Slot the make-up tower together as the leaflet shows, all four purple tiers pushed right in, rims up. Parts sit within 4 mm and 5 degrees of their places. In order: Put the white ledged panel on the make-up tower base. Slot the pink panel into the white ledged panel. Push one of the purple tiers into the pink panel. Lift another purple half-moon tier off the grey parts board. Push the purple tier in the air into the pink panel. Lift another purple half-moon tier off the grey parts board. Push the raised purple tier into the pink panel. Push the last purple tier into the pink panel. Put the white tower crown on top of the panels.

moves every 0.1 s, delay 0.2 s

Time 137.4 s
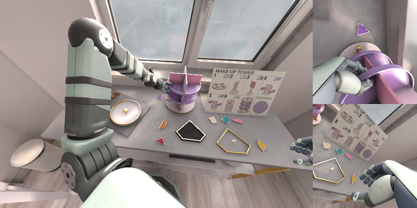C550 R607586270500600500556500583029t513519604i518560605m503561605r490562603e608537186 L521608381583510555511401501003t515463603i518448603m502447605r490447602e459523316 E534550

Lt499511501i500492501m500494500r500494500
Lt498518501i500489502m501493500r500493500
Lt498515501i500491501r500496500
Lm501499500
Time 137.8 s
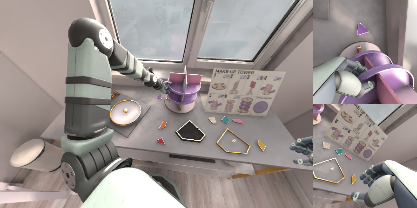C550 R607586270500600500556500583029t513519604i518560605m503561605r490562603e607537186 L521608381583510555511401501014t514469603i518443604m502442605r490441602e459523316 E534550

Li499499500
hold
Li500502501
hold
Li500503500
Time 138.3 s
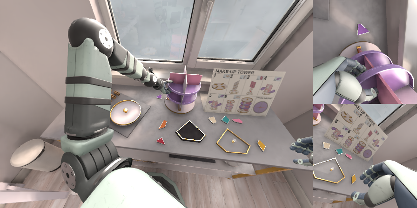C550 R607586270500600500556500583029t513519604i518560605m503561605r490562603e607537186 L521608381583510555511401501031t513481604i517436605m503439605r490439602e459523316 E534550

L499498499
L498498498
L497499497
L494499496
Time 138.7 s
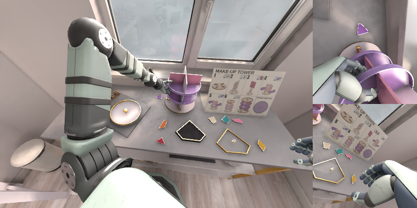C550 R607586270500600500556500583029t513519604i518560605m503561605r490562603e607537186 L521607381583510555511401501030t513482604i518439605m503440605r490439602e459523316 E534550

L490498494
L484498490500500501500
L479498487501500502500
L473500486502501507500
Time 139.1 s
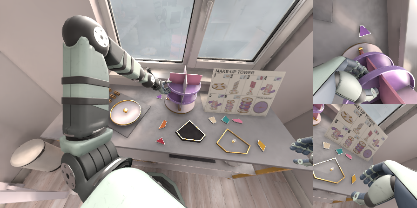C550 R606586270500600500556500583029t513519604i518560605m503561605r490562603e607537186 L518607379583510555511401501029t513482604i518439605m503440605r490439602e457522315 E534550

L467503485504503513500
L461507486507505520500e508486483
L457511486508507526500e517486483
L455512487507509530500e522488484
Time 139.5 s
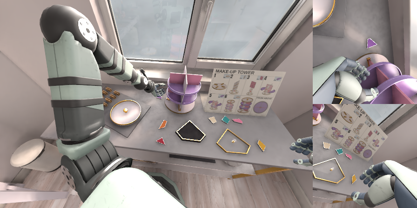C550 R607586270500600500556500583029t513519604i518560605m503561605r490562603e608537186 L506608373582519554525403497029t513482604i518439605m503440605r490439602e454518311 E534550

L454513488505511532500e525491486
L455513489503513532500e528496489
L456513489501514532500e529499493
L457513489499514532500e529503496
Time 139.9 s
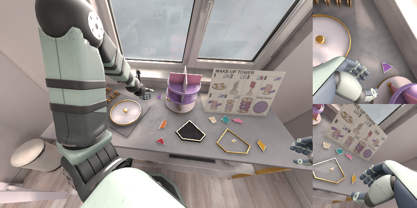C550 R607586270500600500556500583029t513519604i518560605m503561605r490562603e608537186 L487615367574550545563424482029t513482604i518439605m503440605r490439602e461512304 E534550

L458513489497514532500
L460513490495515530500
L462513490493515529500
L463513491491515528500
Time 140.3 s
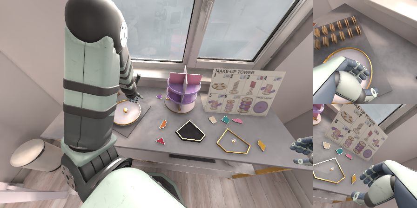C550 R607585270500600500556500583029t513519604i518560605m503561605r490562603e608537186 L470621363554578532583455469029t513482604i518439605m503440605r490439602e473513301 E534550

L464512491490515527500
L468511492491513523500
L473510493492511519500
L481507495494508514500
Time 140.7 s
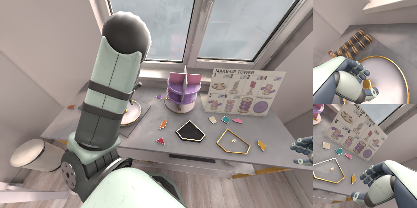C550 R607585270500600500556500583029t513519604i518560605m503561605r490562603e607537186 L452628357518598509586489451029t513482604i518439605m503440605r490439602e484519304 E534550

L487504496496506510500
L493502498498503505500
hold
hold
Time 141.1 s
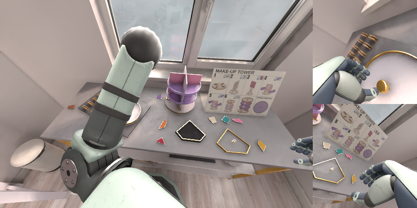C550 R607585270500600500556500583029t513519604i518560605m503561605r490562603e607537186 L444630355500600500581500442029t513482604i518439605m503440605r490439602e489525308 E534550

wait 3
L499500499
hold
hold
L499500500
hold
Lt500503500i500498500m500498500r500498500
L500501500t500506500i500494500m500494500r500495500
L501504500t500507500i500493500m500493500r500494500
L502508500i500495500
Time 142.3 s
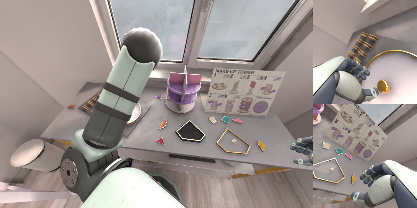C550 R607585270500600500556500583029t513519604i518560605m503561605r490562603e607537186 L444631356500600500581500442030t513482604i518439605m503439605r490438602e490526308 E534550

L502511500
L502516500r500499500
L501518501500500499500
L500518500
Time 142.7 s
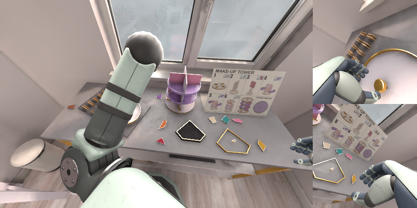C550 R607585270500600500556500583029t513519604i518560605m503561605r490562603e607537186 L444634356500600500581500442043t512488604i518433605m503433605r490433602e491528310 E534550

L499515499
L499510499
L500505500
hold
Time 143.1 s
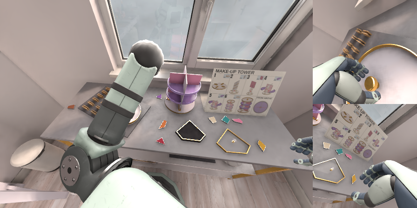C550 R607585270500600500556500583029t513519604i518560605m503561605r490562603e607537186 L445641356500600500581500442044t513489604i518432605m503432605r490432602e491534314 E534550

L499500499
hold
hold
Lt500494500i500507500m500506500r500505500
Lt500487500i500512500m500513500
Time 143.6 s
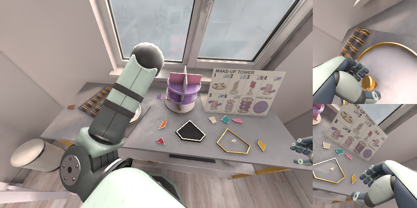C550 R607585270500600500556500583029t513519604i518560605m503561605r490562603e607537186 L445643356500600500581500442044t513489604i518432605m503432605r490432602e491535315 E534550

Li500512500
hold
Lt500495500m500507499
Lt500492500i500505500m501509498
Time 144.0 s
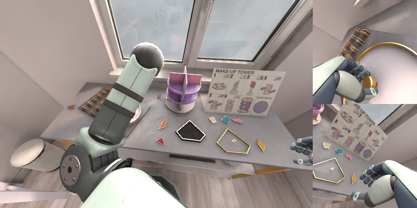C550 R607585270500600500556500583029t513519604i518560605m503561605r490562603e607537186 L445643356500600500581500442024t513479604i518443606m503442606r490437602e491535315 E534550

Lt500489499i500507499m501511496
Lt500486498i500508498m501512495
Lt501483496i499508497m501513493
Lt501480494m500514493
Lt500479493i499507497m500514493
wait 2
L499499499
L499496499
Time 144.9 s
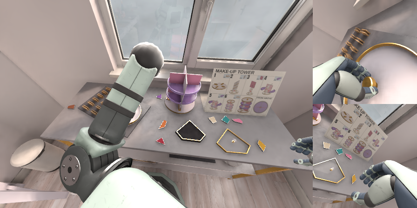C550 R607585270500600500556500583029t513519604i518560605m503561605r490562603e607537186 L445643356501600500581499442021t512479605i517446605m503445605r490437602e491535315 E534550

L499491500
L499485500
L499478500
L499472499
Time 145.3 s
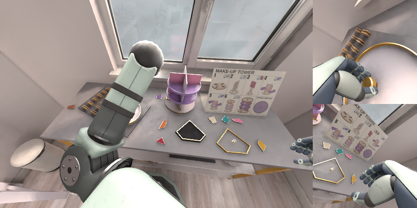C550 R607585270500600500556500583029t513519604i518560605m503561605r490562603e607537186 L445640356500600500581500442021t512479605i517446605m503445605r490437602e491534314 E534550

L499471499
L500474499
L500481500
L499487500
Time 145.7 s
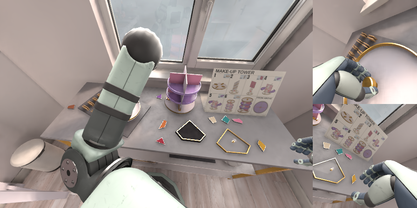C550 R607585270500600500556500583029t513519604i518560605m503561605r490562603e607537186 L445630356500600500581500442021t512479605i517446605m503445605r490437602e490526308 E534550

L499493500
hold
hold
R498500503502502504500 L503494500500502500500
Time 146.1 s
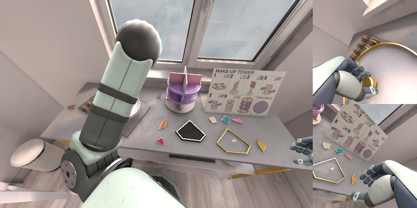C550 R607585270500600500556500583029t513519604i518560605m503561605r490562603e607537186 L445625356500600500581500442021t512479605i517446605m503445605r490437602e489522304 E534550

R496501508503504508500 L508489501499506500500
R493503514505507514500 L516481502499510500500
R490505521508510521500 L522474504500514500500
R488507527510513527500 L528466505500519500500e505484469
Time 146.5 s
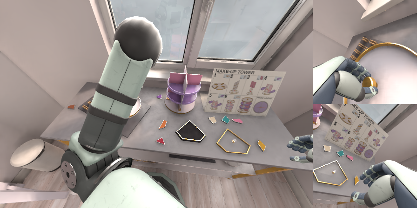C550 R605586273492600503559502580029t513519604i518560605m503561605r490562603e608537187 L448622356500600499578499437021t512479605i517446605m503445605r490437602e489520302 E534550

R486508531511515530500 L532462505500522500500
R485509534510516532500 L534460506499522500500
R484509534509516533500 L534461506499522500500
R483509535507515534500 L534462508499521499500
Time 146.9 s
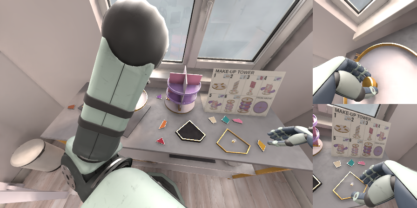C550 R599589286456587522571518569029t513519604i518560605m503561605r490562603e611541190 L460608359499600499557500418021t512479605i517446605m503445605r490437602e491514289 E534550

R482509536506515534500 L536464509500519499500
R481510537505515534500 L538466510500518499500
R481511537503514534500 L539468510499517500500
R480511538502513535500e507524528 L539468511499516500500
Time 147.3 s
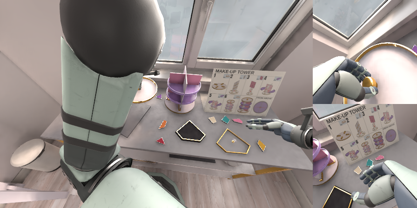C550 R591593302428555542568548555029t513519604i518560605m503561605r490562603e614547197 L476593363499600499531499405021t512479605i517446605m503445605r490437602e489509278 E534550

R479511539501512536500 L539468512500515499500
R479511539500511536500 L539469512500515499500
R478511539498509535500 L539470511499515499500
R478511539497506533500 L539475511499513500500
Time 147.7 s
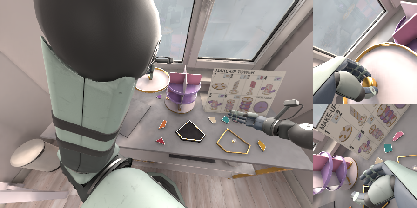C550 R583596319419513558545577545029t513519604i518560605m503561605r490562603e617556208 L493579368499600498508498400021t512479605i517446605m503445605r490437602e487507275 E534550

R478510539496504533500 L539481512500511500500
R479510538496502532500 L538490512500509499500
R479510537495501531500 L538497512500507499500
R481508533495499527500 L537503513500505500500
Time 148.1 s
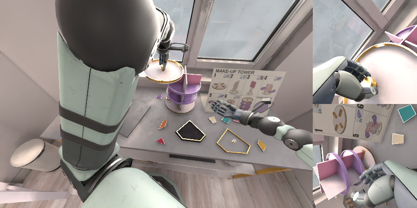C550 R574600336427478564505592538029t513519604i518560605m503561605r490562603e616568223 L510570373498600498489497401021t513479605i517446605m503445605r490437602e487508279 E534550

R484507528495498523500 L537506513500504500500
R488505520496499516500 L537507513500504499500
R492502512498499510500 L536507512501504499500
R496500504499500505500 L532506510501503499500
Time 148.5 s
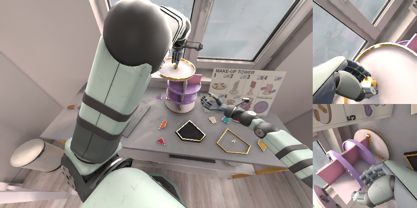C550 R567603349438458566470591530029t513519604i518560605m503561605r490562603e609581238 L526571379498600497482497402021t513479605i517446605m503445605r490437602e492513287 E534550

L528505508500503500500
L519503506500502500500
L512502503
L505500501
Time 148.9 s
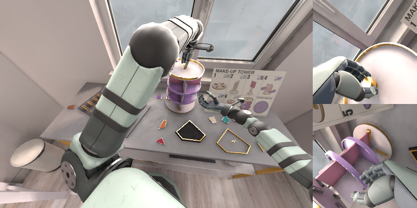C550 R566604352441455567464589528029t513519604i518560605m503561605r490562603e607584241 L540574384498600497477497403021t513479605i517446605m503445605r490437602e496521295 E534550

hold
hold
L498499499500501500500
hold
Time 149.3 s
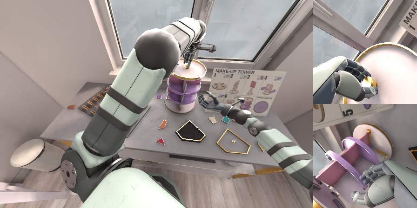C550 R566604352441455567464589528029t513519604i518560605m503561605r490562603e607584241 L542575384498600498477497403021t513479605i517446605m503445605r490437602e498524298 E534550

R499499500 L499499498
L500500497500501499500
L500502496500502499500
L499504495500503499500
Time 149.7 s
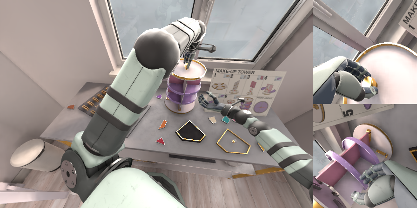C550 R566604352441455567464589528029t513519604i518560605m503561605r490562603e607584241 L542575384498600497476497403021t513479605i517446605m503445605r490437602e497524298 E534550

L499505495500503499500
L499505497
L499505498
L499505498
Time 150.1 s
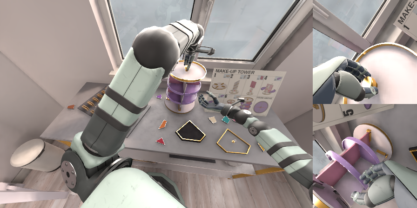C550 R566604352441455567464589529029t513519604i518560605m503561605r490562603e607584241 L542578383500600497472497404021t513479605i517446605m503445605r490437602e497523297 E534550

L499504499
L499504499
L499503499
L499503499
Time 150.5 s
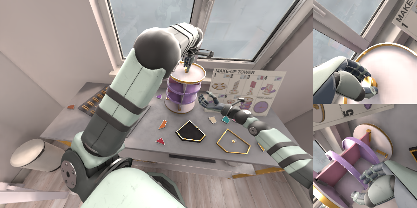C550 R566604352441455567464589528029t513519604i518560605m503561605r490562603e607584241 L542580383500600497472497404021t513479605i517446605m503445605r490437602e498523297 E534550

hold
hold
R500500498 L498500498t500497499i500500501m501500500
R501500497 Lt500499500i500500501m500501500
R503502495 Lt499500500i500500499m500501500
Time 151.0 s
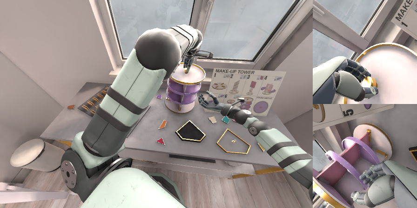C550 R566604352441455567464589529029t513519604i518560605m503561605r490562603e607584241 L543581383500600497472497404021t513479605i517446605m503445605r490437602e498524297 E534550

R504503493 L499500499t499500500i500500499m500501500r500499500
R506504492 Lm500500499r500498500
R506505491 L499498499t500501500i500499500m500499500
R507506491 L499495499t500502499i500497500m500497499r500496500
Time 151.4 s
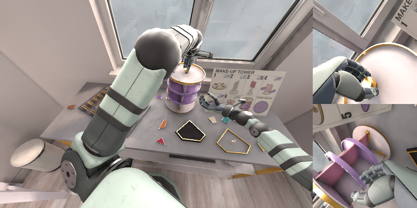C550 R567605350441455567464589528029t513519604i518560605m503561605r490562603e608584240 L542581383500600497472497404024t513481605i518445605m503444606r490437602e498523297 E534550

R507505491 L498491499t500506499i500493500m500493499r500494500
R505504491 L497486499t500508499i500489500m500491500r500491500
R504504492 L495482499t500507500i500490501m501491501r500491500
R503502494 L490478497r500495500
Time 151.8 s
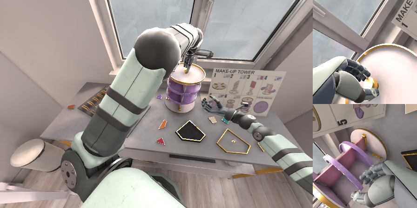C550 R570607347441455567464589529029t513519604i518560605m503561605r490562603e609585237 L542580383500600497472497404030t513483605i518442605m503441605r490433602e497523297 E534550

R502501497 L484477496r500499500
R501500498 L476476495i500499500r500502500
L470477494r500503500
L470479493r500503500
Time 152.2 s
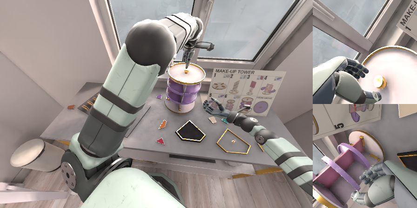C550 R572609345441455567464589528029t513519604i518560605m503561605r490562603e610586235 L539571382500600497472497404046t512490605i518432606m503432606r489425602e494519295 E534550

L474482494r500503500
L481487496r500503500
L487492497500501500500
L493496498
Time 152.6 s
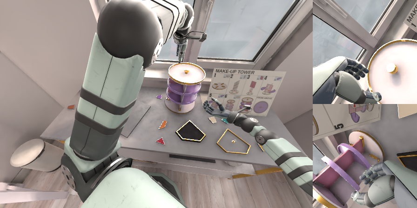C550 R573609344441455567464589528029t513519604i518560605m503561605r490562603e611586235 L527563380500600498472498404046t513490605i518431606m504432606r490428602e488513291 E534550

hold
L499499499
hold
hold
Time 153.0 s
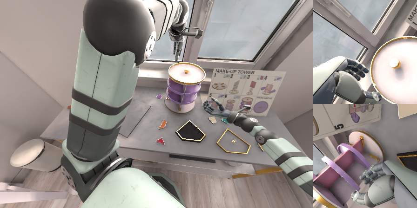C550 R573609345441455567464589528029t513519604i518560605m503561605r490562603e611586235 L524561379500600498471498404046t513490605i518431606m504432606r490430602e486511289 E534550

hold
hold
hold
hold
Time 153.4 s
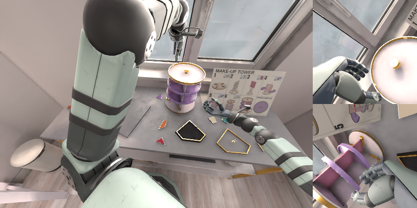C550 R573609345441455567464589528029t513519604i518560605m503561605r490562603e611586235 L524560379500600498471498404046t513490605i518431606m504432606r490430602e486511290 E534550

hold
hold
hold
hold
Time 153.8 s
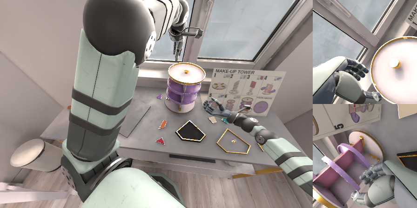C550 R573609345441455567464589528029t513519604i518560605m503561605r490562603e611586235 L524560379500600498471498404046t513490605i518431606m504432606r490430602e486511290 E534550

done
